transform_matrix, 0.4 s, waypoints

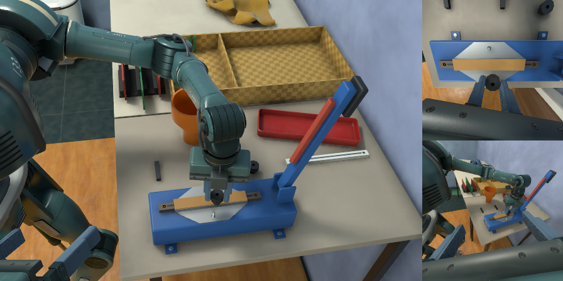R 301 -243 359, 20 90 -39, 93 -5 38, 110. L 491 24 126, 0 0 -100, 100 8 0, 27. Base. Camera 517 -490 847, -6 67 -74, 99 13 4
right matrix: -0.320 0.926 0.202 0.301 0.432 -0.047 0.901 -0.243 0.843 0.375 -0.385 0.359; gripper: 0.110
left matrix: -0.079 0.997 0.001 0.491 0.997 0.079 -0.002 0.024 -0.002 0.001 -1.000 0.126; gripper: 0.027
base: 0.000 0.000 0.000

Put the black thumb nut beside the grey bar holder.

right matrix: -0.320 0.926 0.202 0.301 0.432 -0.047 0.900 -0.243 0.843 0.375 -0.385 0.359
left matrix: 0.142 0.990 -0.001 0.509 0.990 -0.142 -0.004 0.126 -0.004 0.000 -1.000 0.097; gripper: 0.017
